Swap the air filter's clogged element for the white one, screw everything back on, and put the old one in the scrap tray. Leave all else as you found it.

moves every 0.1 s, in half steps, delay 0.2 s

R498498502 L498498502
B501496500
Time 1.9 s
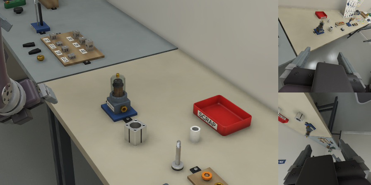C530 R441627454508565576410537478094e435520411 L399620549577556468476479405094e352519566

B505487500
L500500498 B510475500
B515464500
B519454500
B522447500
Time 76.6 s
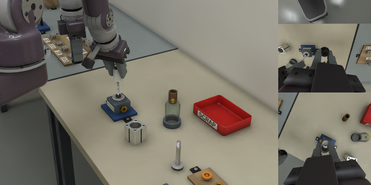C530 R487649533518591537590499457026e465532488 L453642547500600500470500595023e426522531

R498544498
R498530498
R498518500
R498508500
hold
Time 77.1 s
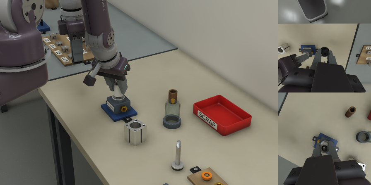C530 R487662533518591537590499457026e467543492 L454643547500600500470500595023e426522531

hold
R499498496500500500520
hold
hold
R498498500
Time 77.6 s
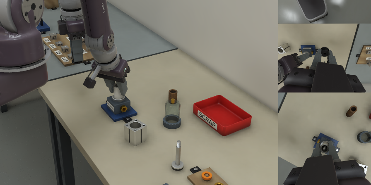C530 R487663533518591537590500457041e467544492 L453643547500600500470500595023e426522531

hold
hold
hold
R498490498
R497478495
R495458493
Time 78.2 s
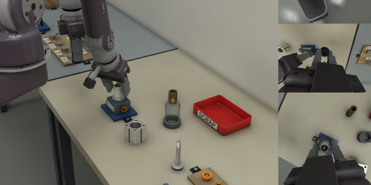C530 R487663533518591537590500457046e467544492 L454643547500600500470500595023e426522531

R496444489 L500498498
R508440483500504500500 L508496493500502500500
R523446476500508502500 L519496488500506500500
R550464468498516502500 L539494478500510500500
R576480461498524500504e531490470 L562492468500514500500e515506489
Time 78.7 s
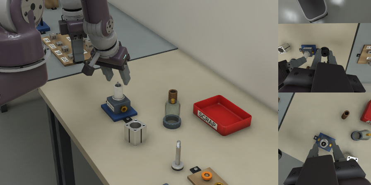C530 R488650530519591537589500455046e466534488 L455642546500600500471501596023e427522531

R589488455500528500500 L582490458500518500500
R594492452500528500500 L590488451502522498500
R596490451498528500500 L586490453500520498500
R594490450498528500503 L574500458498516498500
R594490452500528500500 L550522474498510498500
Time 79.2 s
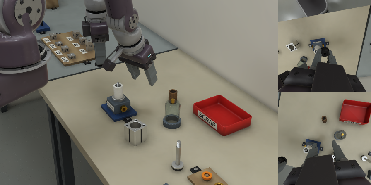C530 R509646519526591532577500437050e474529480 L474640537500600501486499599023e434526523

R589492453500526500500e551502480 L525542487500504498500
R578492457498522500500 L507540495
R565492465498516500500 L500528500
R545494473500512498500 L496514501
R528494481500508498500
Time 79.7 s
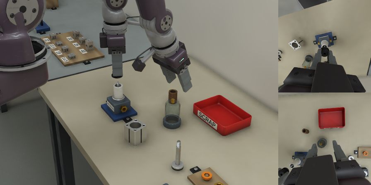C530 R532644508531592524561500421053e486530474 L485648532500600500493500600023e441536519

R513498488
R503498495 L496498499
hold
hold
hold
hold
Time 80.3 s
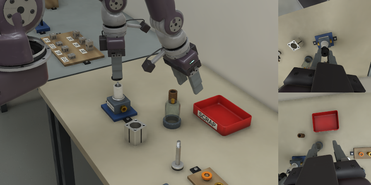C530 R537644505532592523558500418053e489530472 L484649532500600500493500600023e441538520

hold
hold
L496498501
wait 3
L500500500
L502504500
L500510500
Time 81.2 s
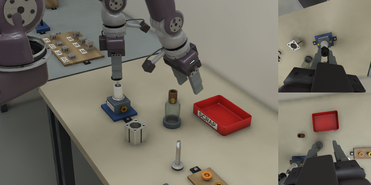C530 R537644505532592523558500418053e489530472 L484649532500600500493500600023e441538520

L498514500500504500500
L496512499500516500500
L498508500500530500500
L496506499500536500500
L496504499500534500500
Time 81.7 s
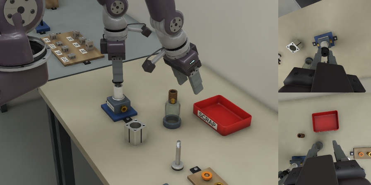C530 R537644505532592523558500418053e489530472 L485652532500600500501500600023e442540520

L496502499500522500500
hold
hold
L498504502
L498508502500506500500
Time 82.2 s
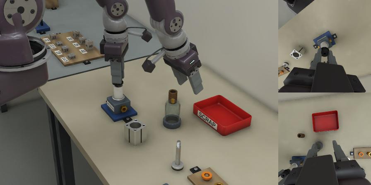C530 R537644505532592523558500418053e489530472 L485654532500600500521500598023e442542520

L496506499502544500500
L496502501502584498500
L496500501502602498500
L496500501502606500500
L497500504504608501500
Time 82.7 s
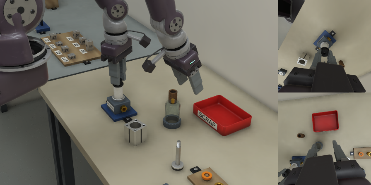C530 R537644505532592523558500418053e489530472 L485655532500600499559500581023e442543520

L497500504504606499500
L497500504504606501500
L497500504502606500500
L499500504502608498500
L499500504504608499500
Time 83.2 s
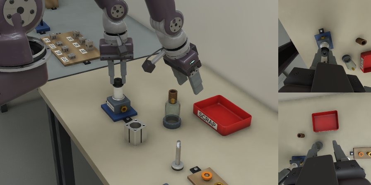C530 R537644505532592523558500418053e489530472 L485655532500600499600500495023e442543520

L499500504504608499500
L499500504502606500500
L502500502502606500500
L502500502504606499500
L502500502504608499500
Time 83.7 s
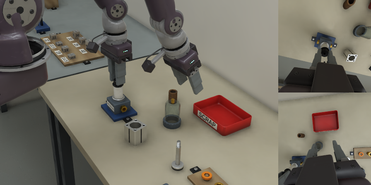C530 R537644505532592523558500418053e489530472 L484655532500600499550499413023e442543520

L502500502504608499500
L502500500504606499500
L502500500504606499500
L502500500502608498500
L500500500502606498500
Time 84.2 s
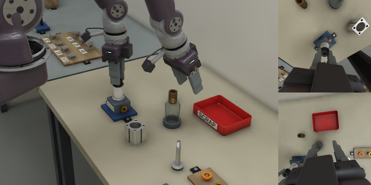C530 R537644506532592523558500418053e489530472 L484655532499600499454499411023e442543520

L500500500502606498500
L500500498502606498500
L500500498502606498500
L500500498502606498500
L498500498502606498500
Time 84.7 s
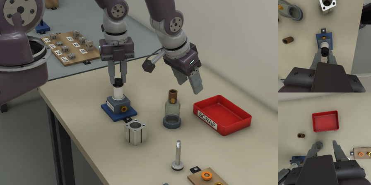C530 R537644506532592523558500418053e489530472 L484655532499600499400499491023e442543520

L498500498502606498500
L498500498502606498500
L498500500502600498500
L496500499500564498500
L496500499500522500500
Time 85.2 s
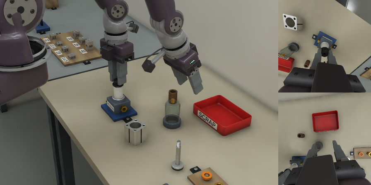C530 R537644505532592523558500418053e489530472 L485655532500600500437500578023e442543520

hold
hold
L496500499500500500523
hold
hold
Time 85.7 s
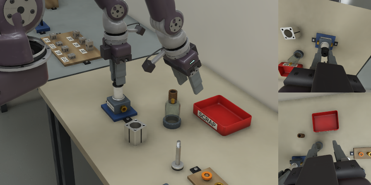C530 R537644505532592523558500418053e489530472 L485655532500600500453500588023e442543520

hold
L498498500500492500500
L498498500500452500500
L498498500498412500500
L498498500498394498500
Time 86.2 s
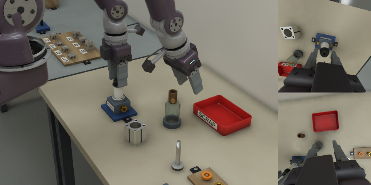C530 R537644505532592523558500418053e489530472 L485655532500600500447500585046e442543520

L496498501498388500500
L496498499498388500500
L498498500498390500500
L498498500498390500500
L498498500500390500500
